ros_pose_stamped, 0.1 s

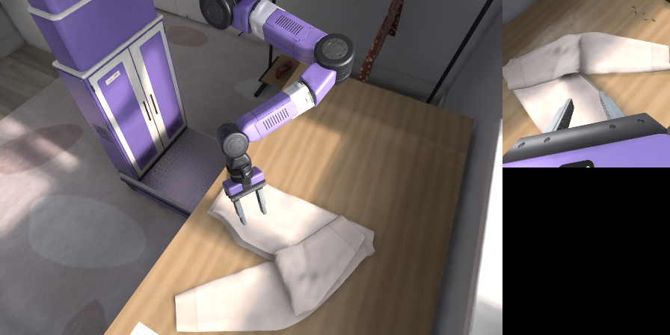R 636 -420 140, 36 -21 -91, -51 -86 0, 58. Camera 842 -808 1016, -28 50 -82, 88 48 0
pose: {position: {x: 0.6362, y: -0.4201, z: 0.1396}, orientation: {x: 0.942, y: -0.259, z: 0.208, w: 0.056}}
gripper: {position: 0.0585}

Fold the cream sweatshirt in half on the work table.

pose: {position: {x: 0.6876, y: -0.3994, z: 0.1380}, orientation: {x: 0.947, y: -0.225, z: 0.224, w: 0.052}}
gripper: {position: 0.0600}
